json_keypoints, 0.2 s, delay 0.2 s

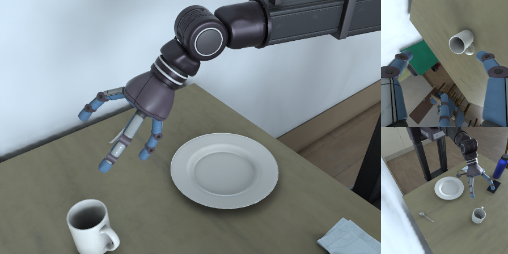R 849 -243 260, 64 -20 -74, -20 89 -41, 136, tips 0 -76 147, 66 38 147, -66 38 147. Camera 1044 254 702, -47 -63 -62, -80 60 -1
{"arm": {"points": [771.4, -219.1, 348.6, 863.9, -312.3, 291.8, 833.2, -173.5, 227.9], "thumb": [0.0, -76.3, 146.7], "index": [65.6, 38.0, 147.0], "middle": [-65.6, 38.0, 147.0]}}

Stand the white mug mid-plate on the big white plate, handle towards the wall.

{"arm": {"points": [771.0, -219.1, 300.9, 863.7, -312.4, 244.4, 833.1, -173.4, 180.3], "thumb": [0.0, -75.7, 147.0], "index": [65.9, 38.2, 146.9], "middle": [-65.9, 38.2, 146.9]}}
